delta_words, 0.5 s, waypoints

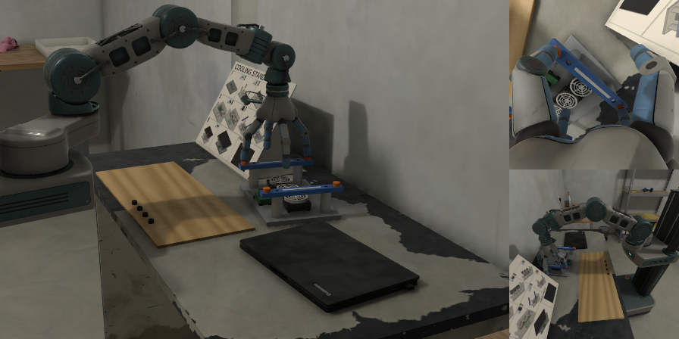R 62 536 1743, 0 100 0, 97 0 26, 156, tips 0 -88 157, 88 0 158, 0 88 158, -87 0 157. Base. Camera 641, 0 32 95, 100 -1 0

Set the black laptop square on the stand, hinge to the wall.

R left 30 up 50 near 20 tipaway 0 close 1t500501500i500500500m500500500r500500500 B500500500
